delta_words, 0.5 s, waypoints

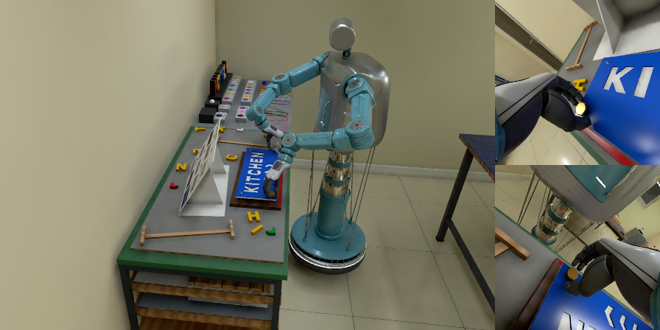R 163 920 1746, 3 100 -1, 98 -3 -18, 36, tips 15 21 124, 23 72 125, 7 72 125. L 123 920 1361, -2 100 -3, 60 3 80, 36, tips 15 -21 125, 24 -72 125, 7 -72 125. Base. Camera 1820, 1 50 86, 100 -2 0

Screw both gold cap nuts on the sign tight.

R right 0 cw 25 close 29t501507499i500496500m499495500 L down 1 near 1 cw 24 close 16t501487498i499507499m499508499 B500500500
